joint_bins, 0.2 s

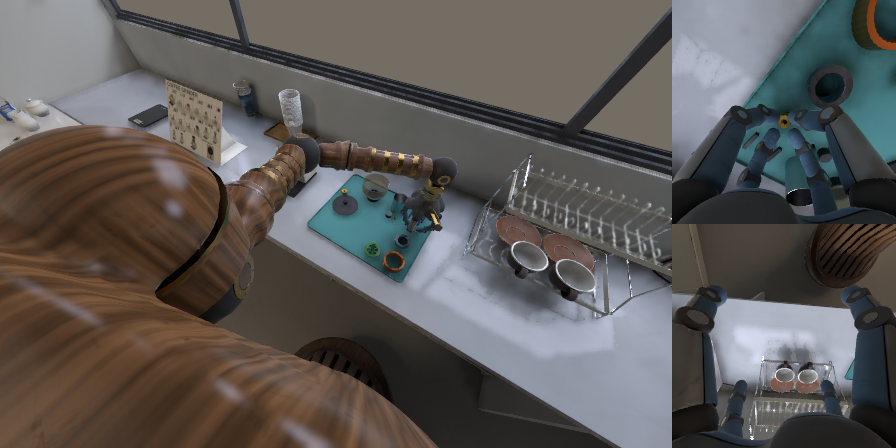R joints 102 97 -63 135 115 -104 -15, 365 -470 1302, 0 0 -100, 61 79 0, 195, tips 0 -110 179, 109 0 179, 0 109 179, -109 0 179. L joints 31 71 -96 92 71 -86 59, 686 75 919, -1 0 -100, -100 8 1, 24, tips 0 22 179, 22 0 179, 0 -22 179, -22 0 179. Torso joints 421. Base. Camera 95 39 1655, 47 33 -82, 57 -82 0

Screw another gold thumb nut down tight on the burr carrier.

128 128 128 128 128 128 128 255 128 128 128 128 128 128 128 128 128 128 128 128 128 126 127 126 126 130 127 31 128 128 128 128 128 128 128 128 128 128 128 128 128 128 128 128
